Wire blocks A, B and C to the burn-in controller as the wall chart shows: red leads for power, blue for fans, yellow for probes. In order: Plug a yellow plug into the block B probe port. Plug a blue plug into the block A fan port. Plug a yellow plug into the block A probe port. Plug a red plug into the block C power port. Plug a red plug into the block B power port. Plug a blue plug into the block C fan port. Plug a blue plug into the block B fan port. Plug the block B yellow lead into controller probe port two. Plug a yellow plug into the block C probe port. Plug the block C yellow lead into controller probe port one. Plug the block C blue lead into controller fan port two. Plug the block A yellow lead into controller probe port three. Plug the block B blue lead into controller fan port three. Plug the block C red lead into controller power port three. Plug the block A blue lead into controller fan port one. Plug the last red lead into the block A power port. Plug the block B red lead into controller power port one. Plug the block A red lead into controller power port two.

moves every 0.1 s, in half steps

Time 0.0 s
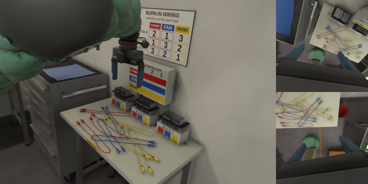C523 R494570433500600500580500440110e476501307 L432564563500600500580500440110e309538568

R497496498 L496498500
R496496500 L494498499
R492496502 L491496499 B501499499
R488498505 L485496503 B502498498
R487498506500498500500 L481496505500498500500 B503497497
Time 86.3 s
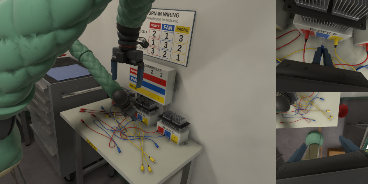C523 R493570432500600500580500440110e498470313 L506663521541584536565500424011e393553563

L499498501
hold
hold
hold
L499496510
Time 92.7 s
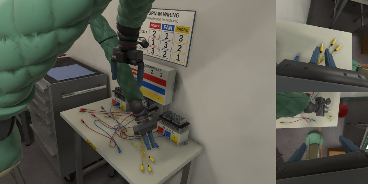C523 R493570432500600500580500440110e498469315 L527657444535582455421500439020e439508499

L501522487499508499500e522536488
L497510494500504500500e517524491
L497502497
hold
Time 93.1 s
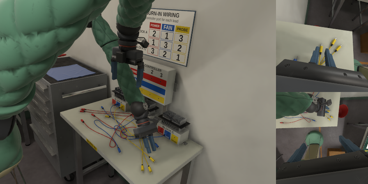C523 R493570432500600500580500440110e498469314 L528660443533582453419500442020e441511499

hold
hold
hold
L500510497504496501500e515518481
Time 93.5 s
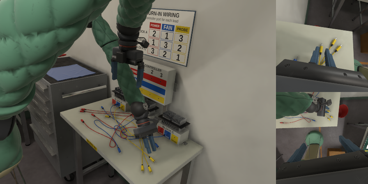C523 R493570432500600500580500440110e498469314 L528660443534582454419500441020e441512499

L501526493507492504500e522528477
L501534490506494506500e525536480
L501532496504496504500e522540488
L497528497
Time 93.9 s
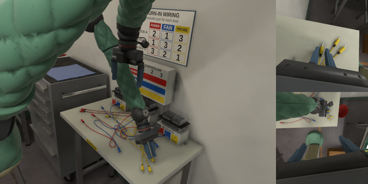C523 R493570432500600500580500440110e498469314 L529667441532585458421500438020e444516496

L499518499
L497508500
hold
hold
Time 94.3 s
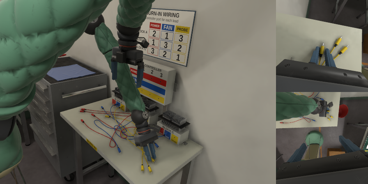C523 R493570432500600500580500440110e498469314 L529670441532585459422500438020e445519497

L497496500501500499480
hold
hold
hold
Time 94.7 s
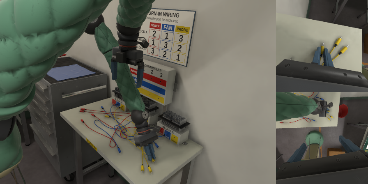C523 R493570432500600500580500440110e498469314 L529670441533585459422500438011e445519497

hold
hold
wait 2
L497474500500498500500
L494448506500494500500
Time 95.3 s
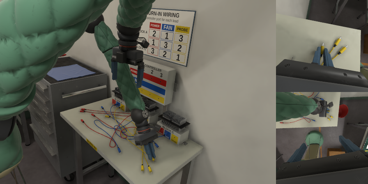C523 R493570432500600500580500440110e498469314 L529667441533585460422500437011e444517496

L486428526500480500500
L475424543499464499500
L471426558499454499500
L471434564497450500500
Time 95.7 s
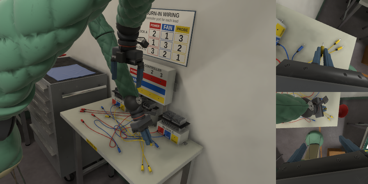C523 R493569432500600500580500440110e498469314 L524651451544585470443500418011e435503500

L471442567499448499500e458460532
L471448567500450500500e458468535
L471450573500448500500e459470533
L473452571500448497500e464472523
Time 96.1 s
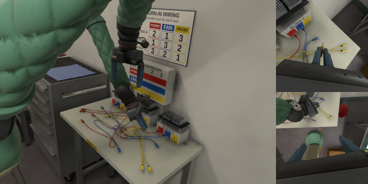C523 R493570432500600500580500440110e498469314 L519642464551584485473500404011e424494510

L474450575500446497500e460484539
L474454575501448499500e456502557
L476456580501448499500e454518570
L477460581501448499500e456532574
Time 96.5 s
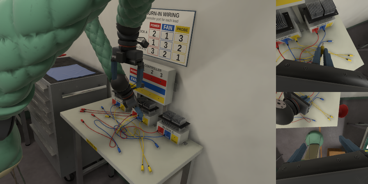C523 R493570432500600500580500440110e498470314 L514631483554583510517500401011e412492523

L483462587500448500500e453550586
L489464586501450499500e455570590
L496466591501450499500e460578584
L503468595501452499500e477554553
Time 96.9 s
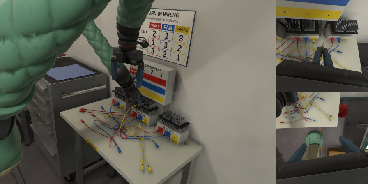C523 R493570432500600500580500440110e498470314 L512624503547583529552500415011e401504542

L517476589501462499500e493542530
L528484575501474499500e500552528
L528492558501484499500e503550523
L522496535
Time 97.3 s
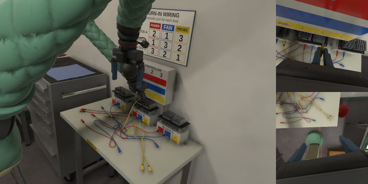C523 R493570432500600500580500440110e498470313 L518622517541583537566500425011e398512548

L512498517
L503496506
hold
hold
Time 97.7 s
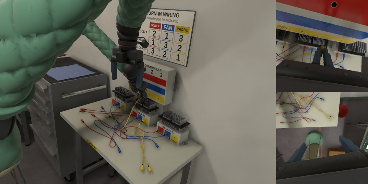C523 R493570432500600500580500440110e498470313 L519622519542583538566500425011e398512548

hold
hold
L499498510
L500496520
L505496518
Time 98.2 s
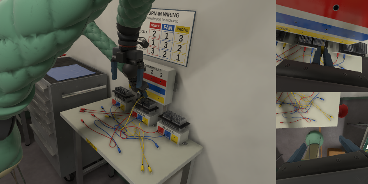C523 R493570432500600500580500440110e498470314 L520622521542583537566500425011e398513549

L509496514
L510496513
L509496511
L507496510
